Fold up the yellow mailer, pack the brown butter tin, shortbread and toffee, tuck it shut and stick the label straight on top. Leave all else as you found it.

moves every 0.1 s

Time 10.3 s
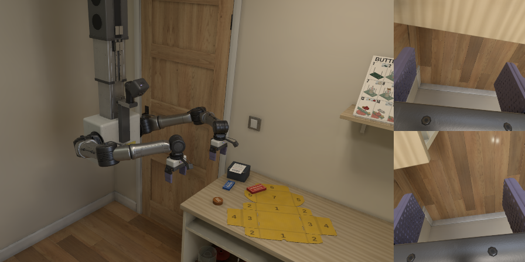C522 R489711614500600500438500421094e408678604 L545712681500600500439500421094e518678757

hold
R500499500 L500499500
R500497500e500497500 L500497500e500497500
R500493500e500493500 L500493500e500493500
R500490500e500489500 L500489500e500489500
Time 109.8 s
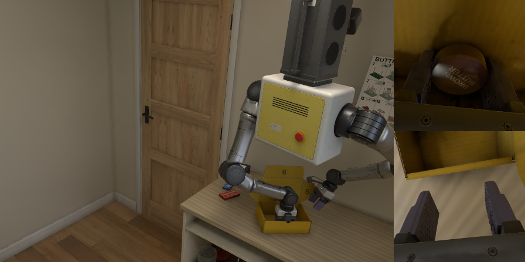C522 R664738608455589498495500600057e726649557 L626764596500600500600500505056e553684586

L499504500
hold
hold
L500500500500500500522
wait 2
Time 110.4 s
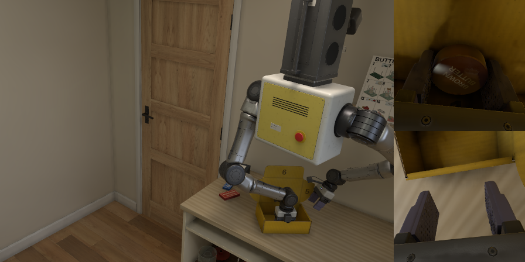C522 R664738608455589498495500600057e726649557 L626765596500600500600500505056e553684587

hold
hold
hold
hold
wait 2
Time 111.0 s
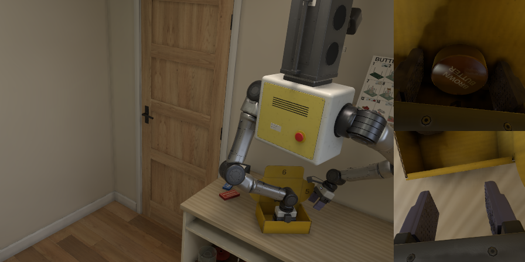C522 R664738608455589498495500600057e726649557 L626765596500600500600500505078e553684587

L500498500
L500488500
L500473500
L495458500500503500500
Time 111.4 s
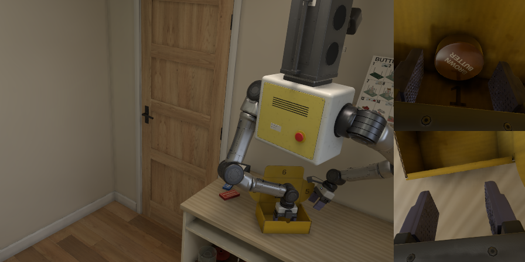C522 R664738608455589498495500600057e726649557 L626757596500600500600500505078e551683585

L487447501500508500500e473490501
L470452504500513500500e461486511
L451471508500516500500e448480521
L437488510500517501500e440473529
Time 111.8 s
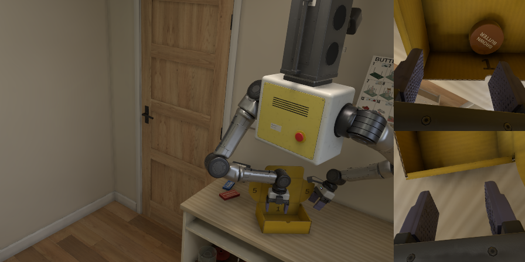C522 R664738608455589498495500600057e726649557 L614741598501600500599499488078e535677589

L432497510500517501500e440467534
L432500511500517500500
L433502512500517500500
L435503516500517500500
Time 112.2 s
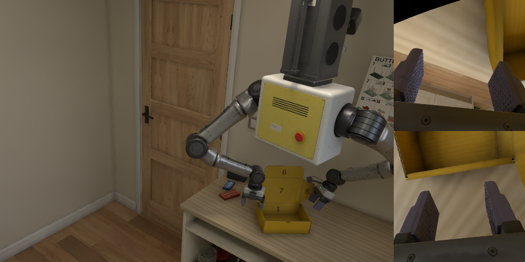C522 R664738608455589498495500600057e726649557 L582741604500600500592500461078e511661605

L438504522500518500500
L449504535500518500500e478464557
L469503551500518500500e492474566
L484504563500518500500e504481568
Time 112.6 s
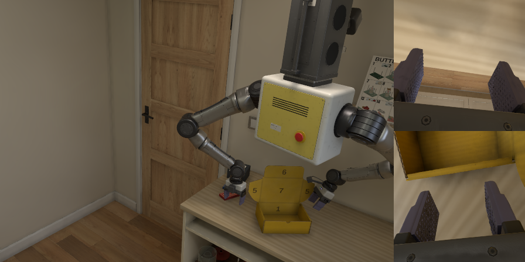C522 R664738608455589498495500600057e726649557 L564743621501600500578500438078e501646628

L490506566500517500500e510483564
L489509565500517501500
L487514565500517501500
L486515559500515500500
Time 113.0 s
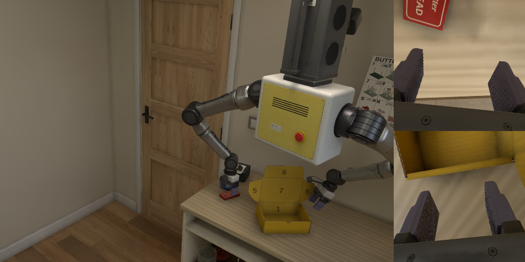C522 R664738608455589498495500600057e726649557 L559748649500600500560500420078e507639653

L488513547500512500500
L492509530500508500500
L496505514
hold
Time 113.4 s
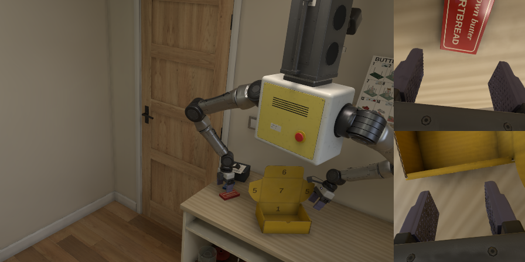C522 R664738608455589498495500600057e726649557 L556751660500600500552500415078e511636661

L500500499
hold
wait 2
L500500499
hold
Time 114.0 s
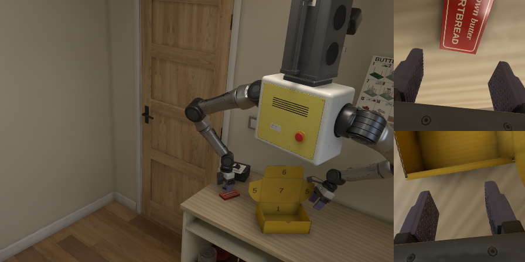C522 R664738608455589498495500600057e726649557 L557751660500600500552500415078e511637661

hold
hold
L511512506
L520525511
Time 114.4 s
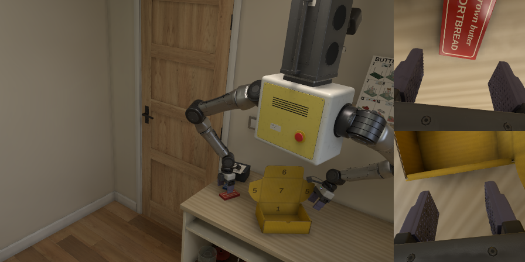C522 R664738608455589498495500600057e726649557 L559754662500600500552500415078e512639661

L522532512
L516532510
L509523506
L504512502
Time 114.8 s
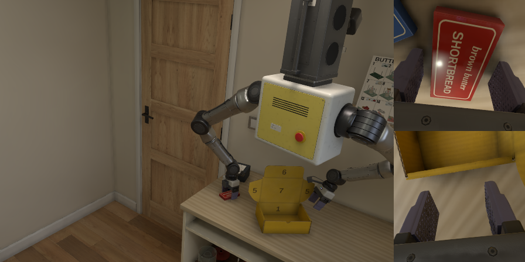C522 R664738608455589498495500600057e726649557 L565765665500600500552500415078e519652657

L500504500
hold
L500500500
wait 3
L500500501
hold
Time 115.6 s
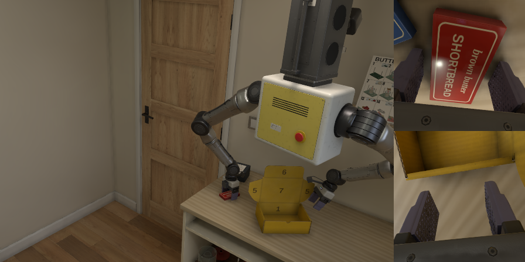C522 R664738608455589498495500600057e726649557 L565766665500600500552500415078e519653657

hold
hold
L500499500500500500474
hold
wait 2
